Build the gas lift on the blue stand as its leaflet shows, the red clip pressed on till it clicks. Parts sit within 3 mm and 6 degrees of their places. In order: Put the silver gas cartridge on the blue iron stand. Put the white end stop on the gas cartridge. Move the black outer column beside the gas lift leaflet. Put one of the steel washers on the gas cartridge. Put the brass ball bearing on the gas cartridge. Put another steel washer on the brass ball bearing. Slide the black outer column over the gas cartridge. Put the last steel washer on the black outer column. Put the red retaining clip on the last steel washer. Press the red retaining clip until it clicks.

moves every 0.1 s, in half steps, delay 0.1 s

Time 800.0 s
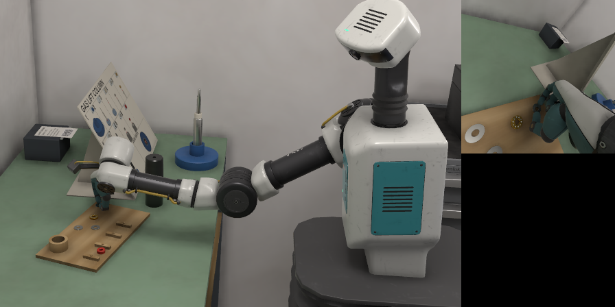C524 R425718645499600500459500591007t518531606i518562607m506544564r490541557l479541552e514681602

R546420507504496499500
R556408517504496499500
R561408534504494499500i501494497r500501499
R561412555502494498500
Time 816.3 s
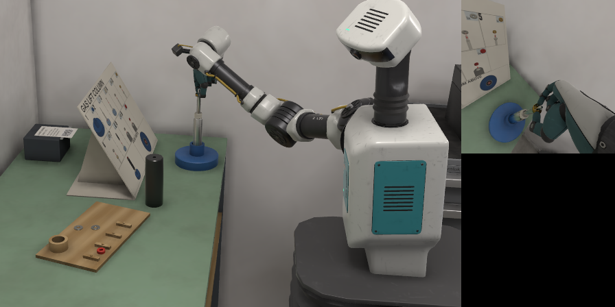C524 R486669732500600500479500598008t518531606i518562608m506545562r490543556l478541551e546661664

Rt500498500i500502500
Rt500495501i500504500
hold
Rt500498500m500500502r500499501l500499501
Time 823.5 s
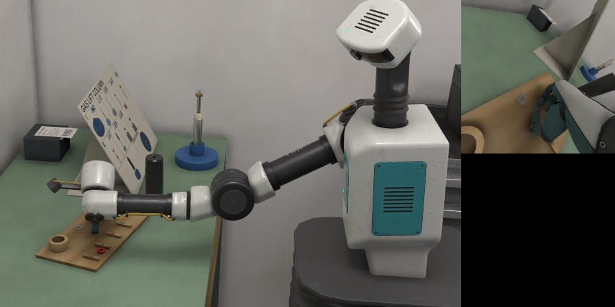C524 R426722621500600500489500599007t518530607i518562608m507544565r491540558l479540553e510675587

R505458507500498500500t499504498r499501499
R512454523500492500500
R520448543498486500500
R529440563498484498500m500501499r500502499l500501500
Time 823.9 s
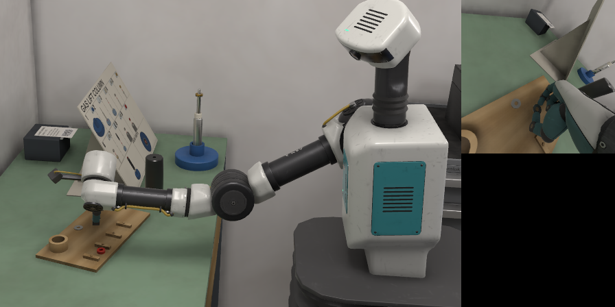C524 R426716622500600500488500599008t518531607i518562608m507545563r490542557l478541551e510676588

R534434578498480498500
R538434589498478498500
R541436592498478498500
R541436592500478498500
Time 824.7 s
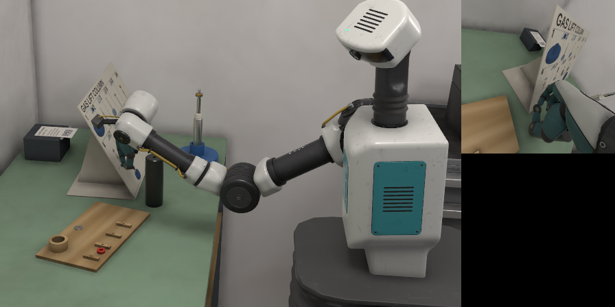C524 R440693654502600499461502592008t518531607i518562608m506546562r490543556l478542551e517682613

R549444593498478500500
R551446592498478500500
R553446594500478500500
R553446592500478500500
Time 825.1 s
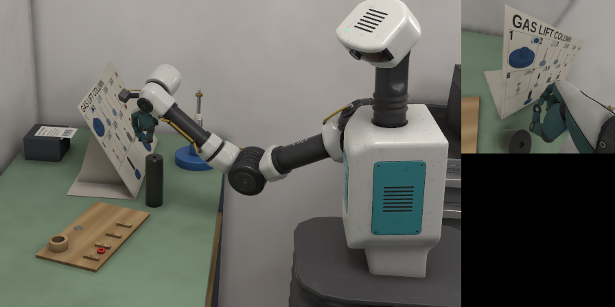C524 R451681676503600498446503584008t518531607i518562608m506546562r490543556l478542551e523679632

R555446594500478500500
R553448592500478500500
R555448592502478500500
R556450590502478502500
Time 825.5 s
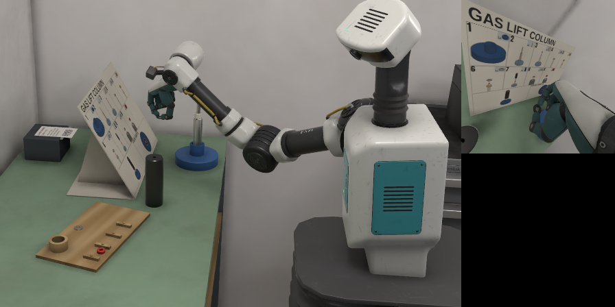C524 R461672695504600498434504575008t518531607i518562608m506546562r490543556l478542551e533671650

R560450591500478502500
R562454591500478502500
R562456591501478504500
R560466589501478504500
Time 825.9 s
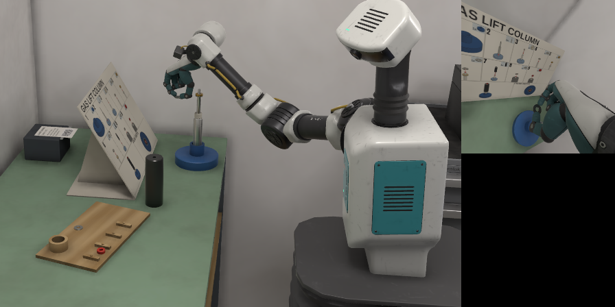C524 R472663714503600499423503564008t518531607i518562608m506546562r490543556l478542551e545660664

R559478583501480504500
R550492569501484504500
R538500548501488504500
R523502527500492502500
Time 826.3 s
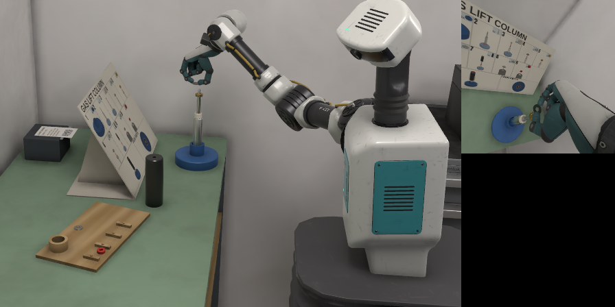C524 R483659731501600500415501553008t518531607i518562608m506546562r490543556l478542551e553651671

R512500511
Rt498504497
hold
hold
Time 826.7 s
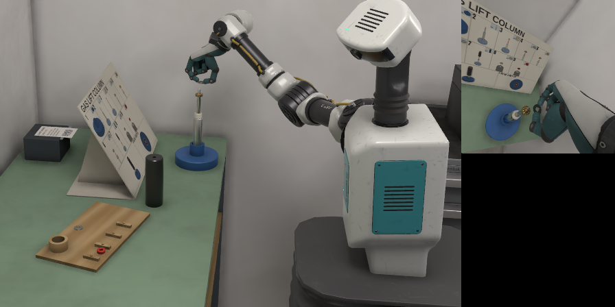C524 R486660735500600499413500549008t518531607i518562608m506546562r490543556l478542551e554649671

R498506487
R496516479
R496524481
R500522488
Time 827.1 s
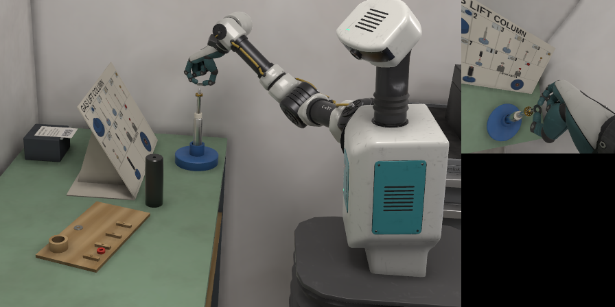C524 R485662733500600499413500550008t516531607i518562608m506546562r490543556l478542551e557650672

R501522494
R503518496
R503512496
hold
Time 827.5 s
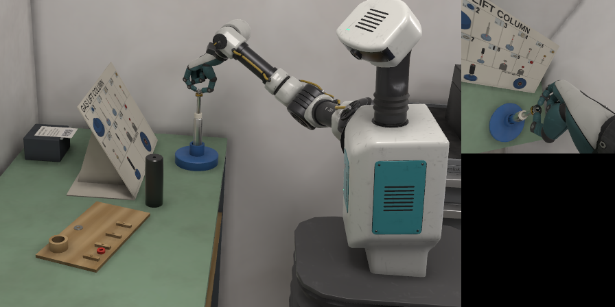C524 R485666732500600499413500550008t516531607i518562608m506546562r490543556l478542551e561651673

hold
Rt500503498i501494497
Rt500501499i500498499
Rt500499500i500501500
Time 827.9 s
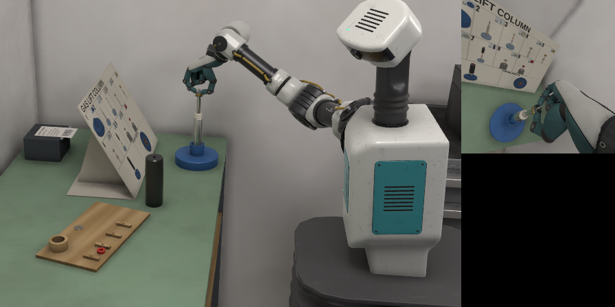C524 R485667732500600499413500550008t516531607i518562608m506546562r490543556l478542551e562652673

Rt500496501i500503500
Rt500495501i500504500
Rt500498500i499504500m500499504r500498503l501498502
Rt501500499m500499506r500499503l500499503
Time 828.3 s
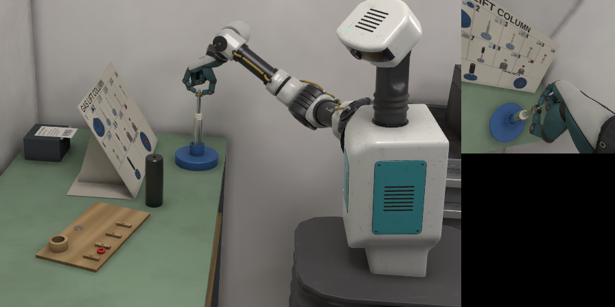C524 R485667732500600499413500550013t516527607i518565608m506546562r490543556l478542551e562652673

Ri500501500m500500506r500498506l501498506
R503494496t500496499i499504499m500500506r500499503
R503482496m500499505l500500503
R503466496t500497500i500503500m500499504r500500502l500500502
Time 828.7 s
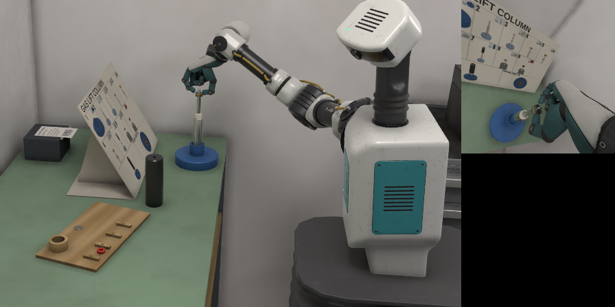C524 R485667732500600499413500550015t517526606i517568608m506545570r490541561l479539557e562652673

R503450496
R503444496502500500500r500500502
R503448496m500500501r500500502l500500501
R503460496r500500502
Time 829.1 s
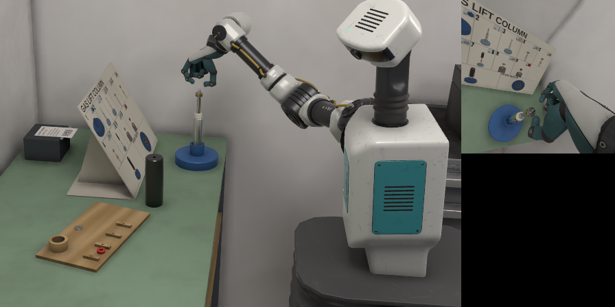C524 R485659732500600500413500550019t517523606i517571608m506544574r490541563l478539558e555650672

R505476497
Rr500499501
Rr500499501
R503496496
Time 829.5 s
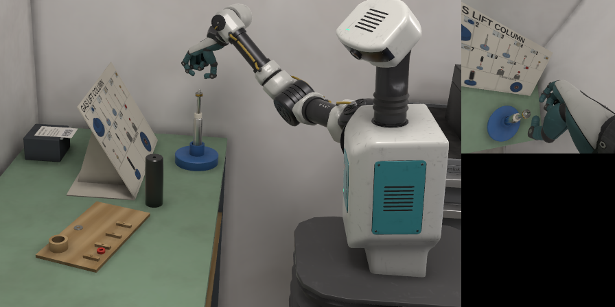C524 R485655732500600500413500550019t517523606i517571608m506544574r490541565l478539559e551648670

hold
Rt500500501i500501502m500500501
Rt501495508i500508510m499501511
Rt502482517i501521517m498514534
Rt499471515i504527513m499544546
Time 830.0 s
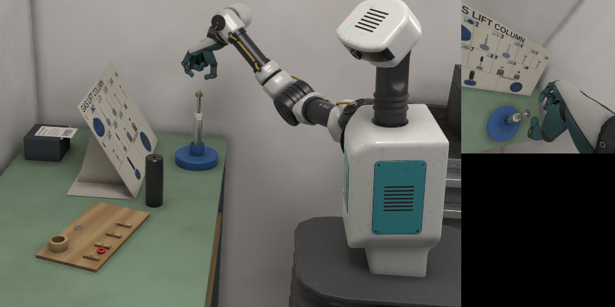C524 R485655732500600500413500550025t518520612i517577616m506544582r490540566l478539559e551648670

Rt500472507i505523505m501557536
Rt498484501i506512500m502546515
Rt498493499i503505499m501523501
Rm500508499
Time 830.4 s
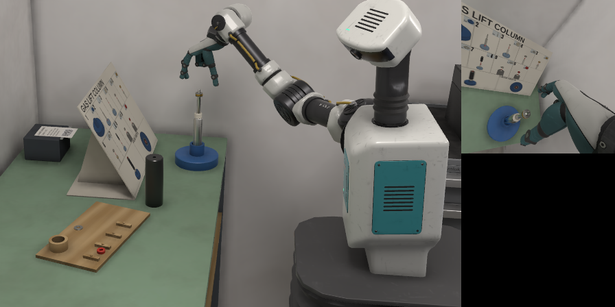C524 R485655732500600500413500550096t517489624i523605625m506602626r490540566l478539559e551648670

hold
R498498487t499512501i500489500m500488500
R491502474t500511501m500488500
R483510454500500498500t500512501i501490500m500488500
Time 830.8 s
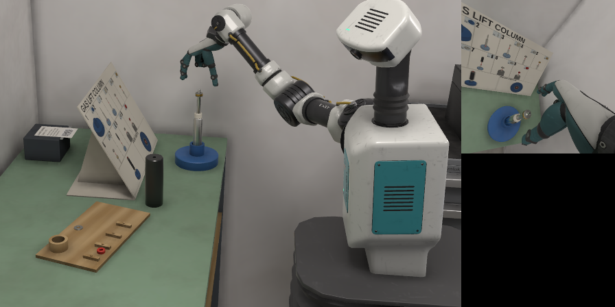C524 R484655732500600500413500550095t515492624i523601626m506603625r490540566l478539559e551648670

R474516434499500496500t500504500i501501500m500499500l501500500
R465522418499500496500t500509501i500498501m500496500r500501498l501500498
R461524407t500501500i500499500m500499500r500501500l501500500
R462528401500500498500t500504500i500496500m500496500r500500499l500500499
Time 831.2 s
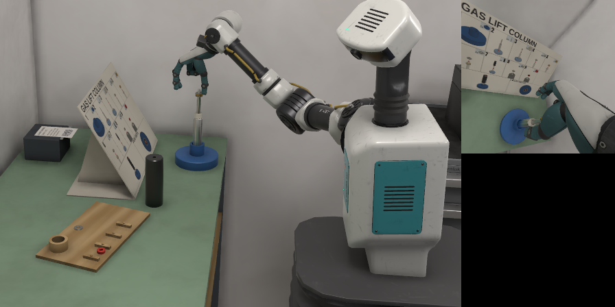C524 R478659718502600500413502550072t515505625i524592626m506592625r490540565l479540558e553654670

R465528399t500506500i500495500m500496500r500500497l500500498
R466528402t500499500i500502500m500499500r500500501l500500501
R466528402t500496500i500502500m500501500
R467530398t500495499i500502499
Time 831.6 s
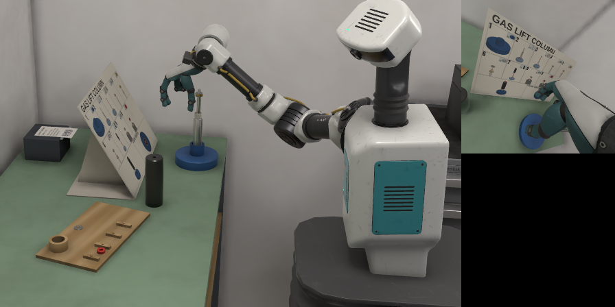C524 R471665699503600500413502550067t515507625i524590626m506589625r490540565l479539558e552663666

R469532398
R471532399500500502500
R471530399
R474528403499500504500
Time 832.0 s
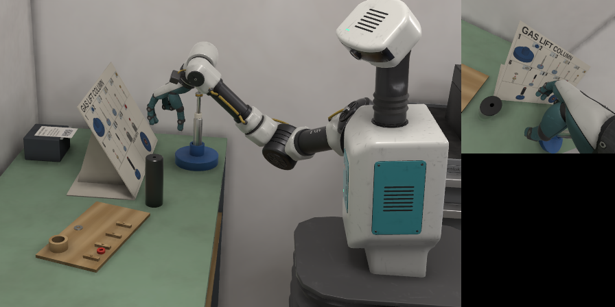C524 R464672679502600500413501550072t515504624i524591625m506590625r490541566l479539559e545674657

R476526414
R483520429
R488514447500498502500
R492506468
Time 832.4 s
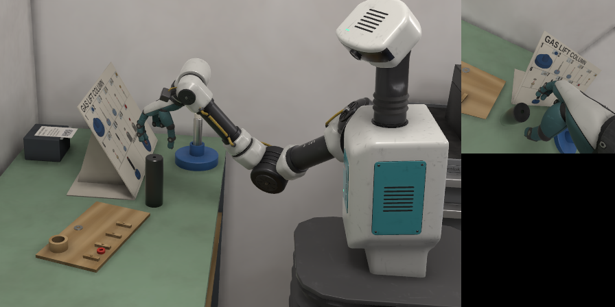C524 R459678663500600500413500550072t515504624i524591625m506590625r490541566l479539559e537684642

hold
R501498496
hold
hold
R501514496
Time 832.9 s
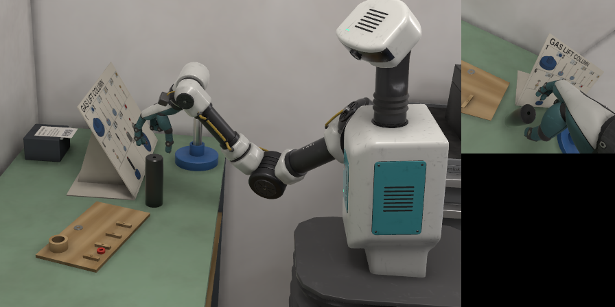C524 R458679661499600500413500549072t515504624i524591625m506590625r490541566l479539559e535687639

R501532496t500506500i500494500m500495500
R501544496
R500542498t500501500i500499500m500499500
R500538498t500507500i500497500m500497499r500500499
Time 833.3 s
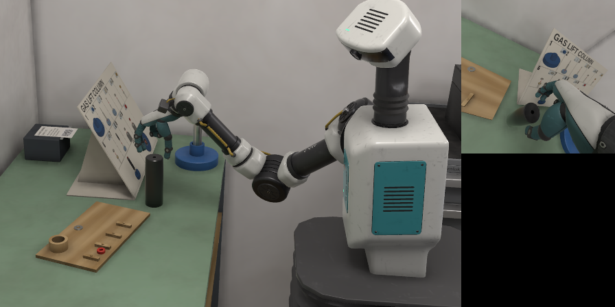C524 R458684660500600500413500549064t515508624i524586625m506586625r490541566l479539559e538689638

R500530498t500501500i500499500m501500500r500499500
R502516498t500507500i500495500m500496500r500500499l500500499
Rt500498500i500499500m500499500r500500501l500499500
hold
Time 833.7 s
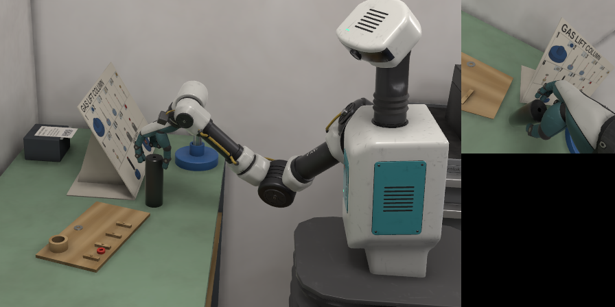C524 R458691660500600500413500549058t515511624i524584625m506585625r490540566l479539559e541692637

Rt500504500i500495500m500495500l500500501
Rt500505500m500495500
Ri500495500m500495500
Rt500504500i500495500m500495500r500500499
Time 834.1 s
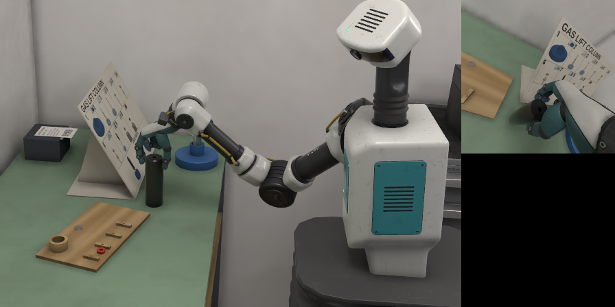C524 R458691660500600500413500549053t515513624i524580625m506581625r490540567l479539560e542692638

Rt500499500i500495500m500495500
Ri500495500m500495500
Ri500501500m500495500
Ri500501500m500498500
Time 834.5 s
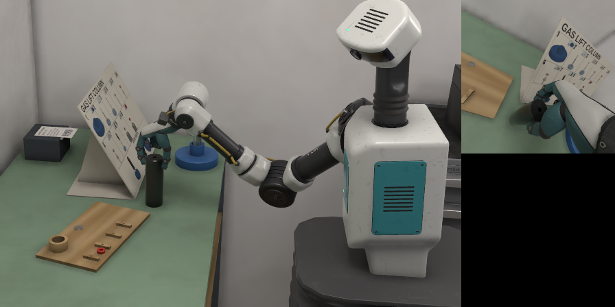C524 R458691660499600500413500549045t515513624i524574625m506574625r490540566l479539560e542692638

Rt500509499i499496499m500498499l500500499
Rt501518498i499491499m500494498r500500497l501500497
Rt501523496i499489498m500490497
Rt501521496m500489497r500500497l501500497
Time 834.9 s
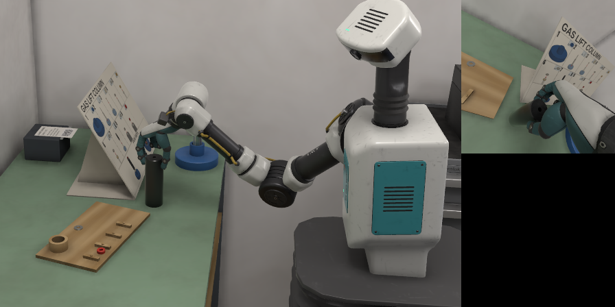C524 R458691660499600500413500549042t516516624i524573625m506573625r490540564l479539558e542692638

Rt501522496i499488498m500487497r500500497l501500497
Rt501521496
Rr500500497l500500498
Rt501519497i499490498m499490497r500500497l500500498
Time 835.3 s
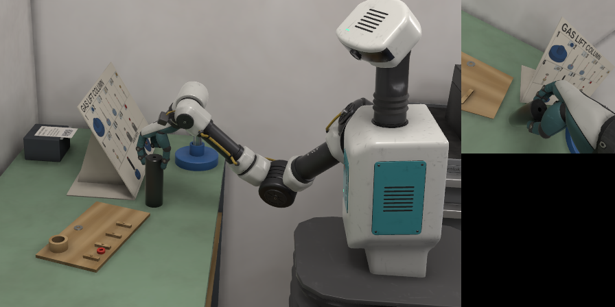C524 R458691660499600500413500549041t516516624i524573625m507573626r491540561l480539555e542692638

R501486496t500515497i499492498m499492497l500500498
R501470496r499501498l500501498
R501448504500502500500t501517497m500491497
R505434515500506500500t501520496i499491498m500491497
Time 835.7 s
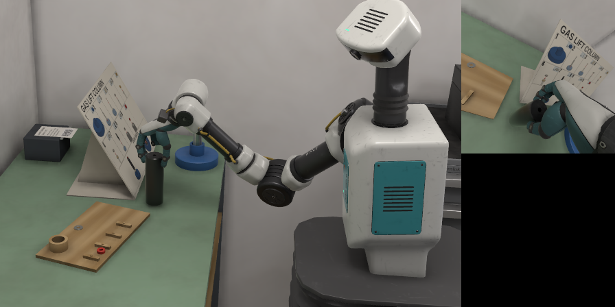C524 R458688660500600500413500549042t515515624i524572625m506572625r490540558l479540552e541691637

R510424534502510500500t501522496i499490498m500490497r500501499l500501499
R514420554502514500500t502523496m500489497
R517418571500516500500r500501499l500501499
R519420579500518500500r500501499
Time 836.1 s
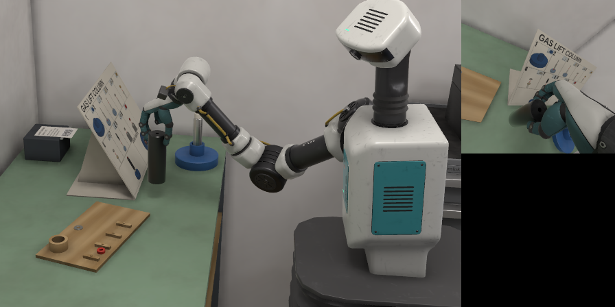C524 R460675669500600500417500556041t515516624i524572625m506572625r490541557l478541551e536684642

R521422581502518500500
R521424581502518500500
R523424582502518500500
R527424581500518500500
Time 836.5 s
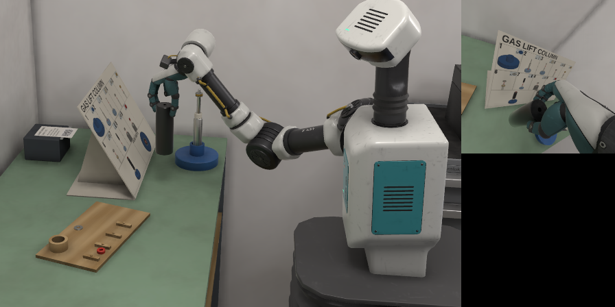C524 R463660686500600500425500566041t516516624i524572625m506573626r490542556l478542551e534672651

R529424579500518500500
R531424579502518500500
R532424578502518502500
R534422576502520502500
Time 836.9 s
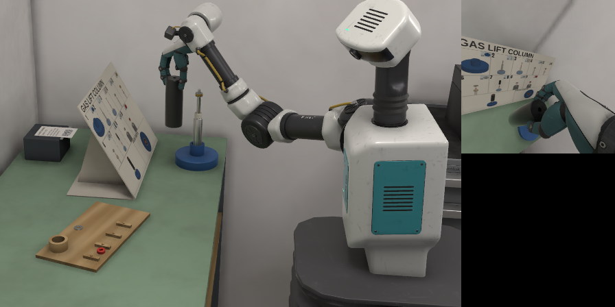C524 R469646702500600500433500574041t516516624i524572625m506573626r490542556l478542551e530659655

R538422577502520500500
R540426577500520498500
R544434580500520500500
R547442583502520500500
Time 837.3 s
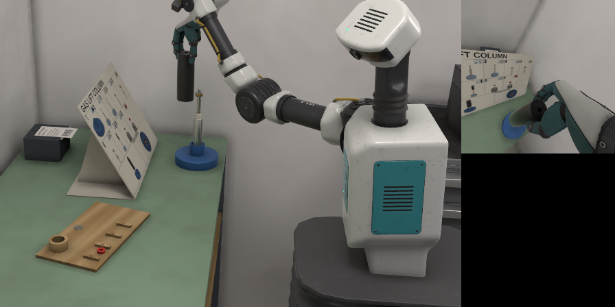C524 R476632718500600499444501583041t516516624i524572625m506573626r490542556l478542551e526643656

R549458583502520500500
R546478578502518498500
R539496563502516498500
R528504544502512500500
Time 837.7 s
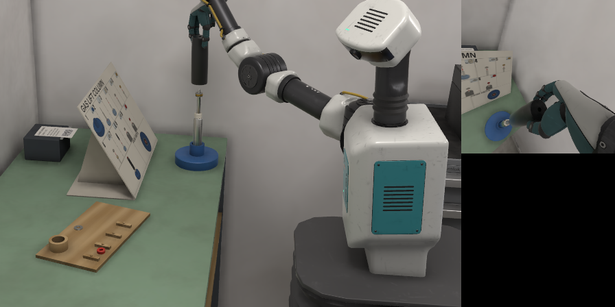C524 R485627735500600499455501589041t516516624i524572625m506573626r490542556l478542551e527625657

R517504526
R509500508502502500500
hold
hold
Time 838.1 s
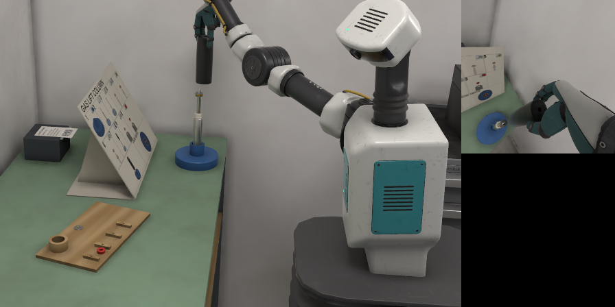C524 R488628740500600499459500591041t516516624i524572625m506573626r490542556l478542551e529620658

hold
hold
hold
R505494493
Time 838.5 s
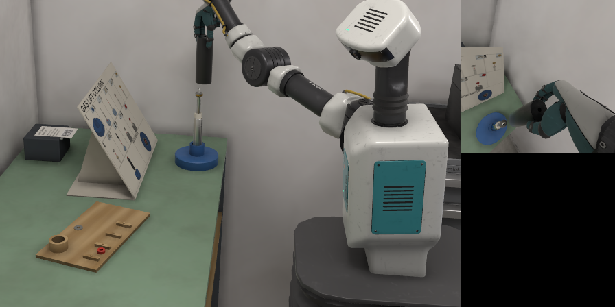C524 R487628740500600500459500591041t516516624i524572625m506573626r490542556l478542551e529620658

hold
hold
hold
R500496480
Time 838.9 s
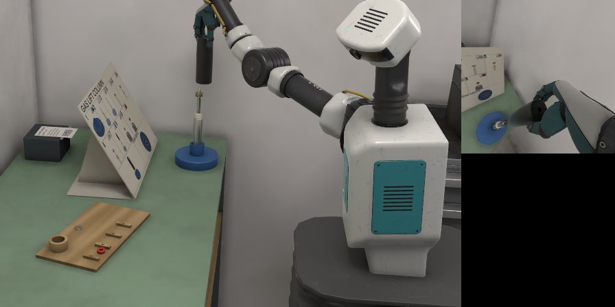C524 R488628740500600500459500591041t516516624i524572625m506573626r490542556l478542551e529621658

R493498464
R488500455
R490502457
R496506471
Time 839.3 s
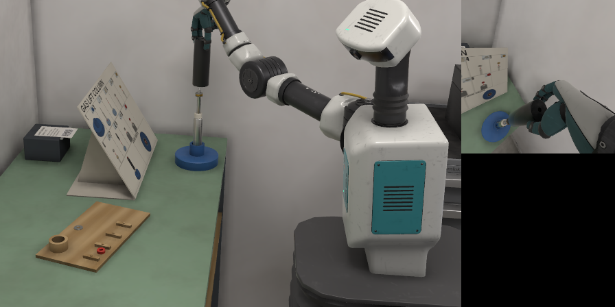C524 R485629734500600500459500591041t516516624i524572625m506573626r490542556l478542551e527627658

R501512486
R505516495
R505518497
R503518496
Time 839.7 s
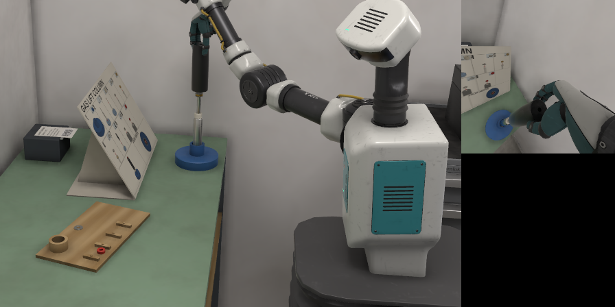C524 R485631732500600500459500591041t516516624i524572625m506573626r490542556l478542551e528634658

R503518496
R505524497
R505534497
R503546496
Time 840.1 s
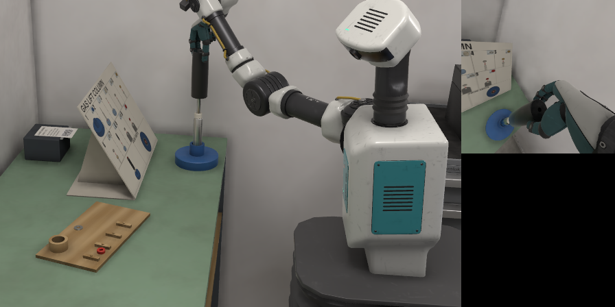C524 R485638732500600500459500591041t516516624i524572625m506573626r490542556l478542551e530639660

R503552496
R503546496
R505534497
R503514494
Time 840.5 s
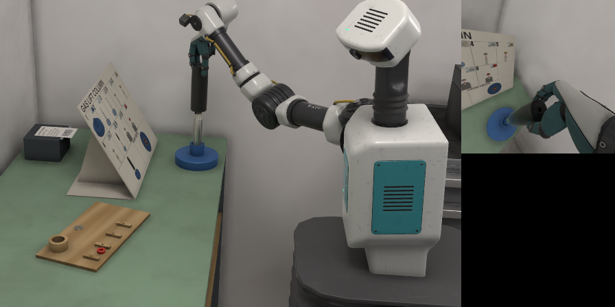C524 R485648732500600500459500591041t516516624i524572625m506573626r490542556l478542551e537649663

hold
R503494496
hold
hold
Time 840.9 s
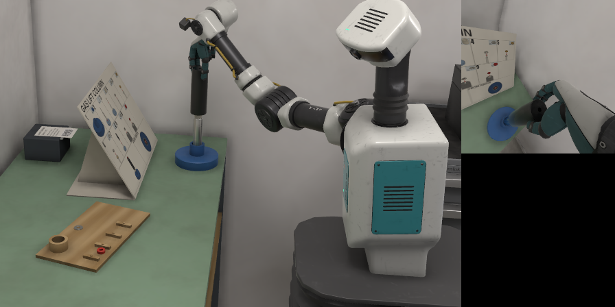C524 R485650732500600500459500591041t516516624i524572625m506573626r490542556l478542551e539651664

hold
hold
hold
hold
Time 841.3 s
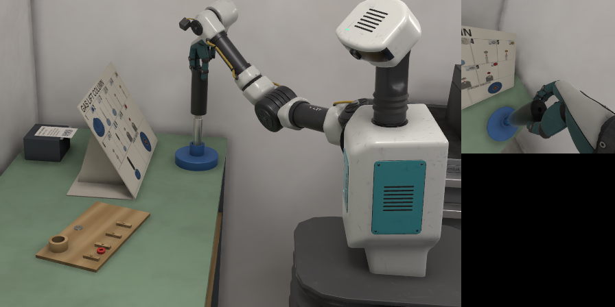C524 R485650732500600500459500591041t516516624i524572625m506573626r490542556l478542551e539650664

R502502498
R502512498
R502518498
R503518496
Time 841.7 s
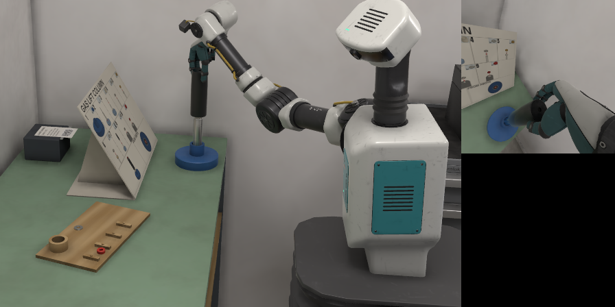C524 R485652732500600500459500591041t516516624i524572625m506573626r490542556l478542551e540651664

R503522496
R503526496
R503532496
R503534496
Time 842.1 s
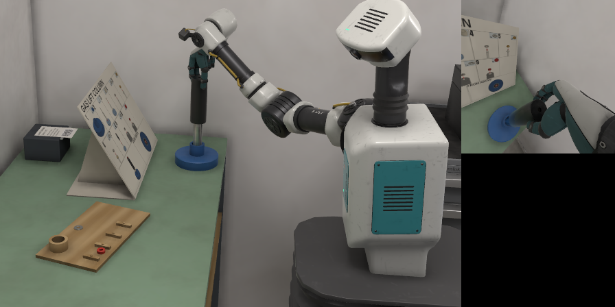C524 R485658732500600500459500591041t516516624i524572625m506573626r490542556l478542551e543655665

R505530497
R505526497i498489498r500501500
R503522496
R503520496
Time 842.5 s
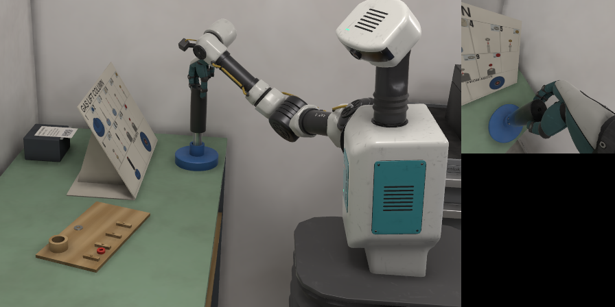C524 R485665732500600500459500591041t516516624i524572625m506573626r490543556l478542551e549658667

hold
hold
R503494496
hold
hold
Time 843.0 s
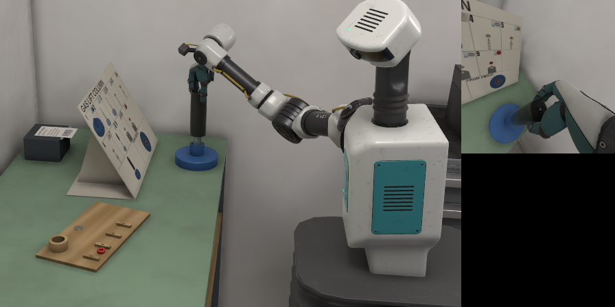C524 R484668732500600500459500591041t516516624i524572625m506572626r490543556l478542551e551659667

R505496497t500511498i499494499m500494498
Rt500501500i500500501m500499500
Rt500498500i500502500m500502500
Rt500497500i500504500m500504500
hold
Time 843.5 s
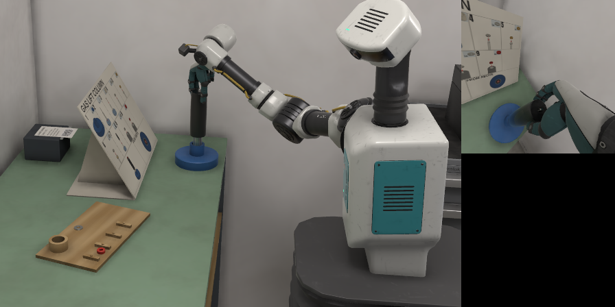C524 R485668732500600500459500591045t516514625i524574626m506574626r490543556l478542551e551659667

Rt500498500
Rt500501500i500502500m500502500r500498504l500499501
Rt500502500r500499504l501498505
R502488498t499491500i500512500m500512500r500497504l500499504
